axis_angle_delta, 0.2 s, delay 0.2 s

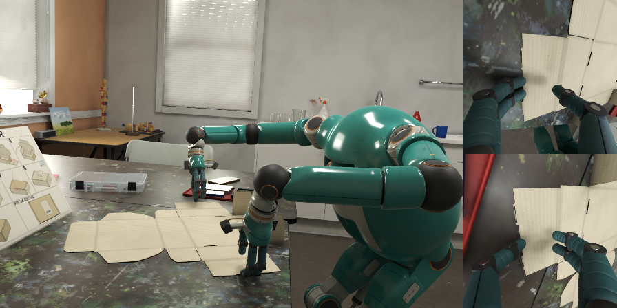R 540 -281 776, 1 46 -89, 0 89 46, 42, tips 0 -31 146, 12 28 146, -12 28 146. L 547 261 774, 0 -46 -89, -1 -89 46, 42, tips 0 29 145, 12 -30 147, -12 -30 147. Base. Camera 854 1056 1144, -30 -94 -15, -95 30 6

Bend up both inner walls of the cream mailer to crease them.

right position: -0.2 1.2 2.3; rotation: 0.79 0.60 0.09 0.9; gripper: 3.3; thumb: 0.0 0.1 0.0; index: 0.0 0.0 0.0; middle: 0.0 0.0 0.0
left position: 0.0 -1.3 2.4; rotation: -0.90 0.40 -0.16 0.6; gripper: 3.0; thumb: 0.0 0.0 0.0; index: 0.0 0.2 0.0; middle: 0.0 0.1 0.1
base: 0.0 0.0 0.0
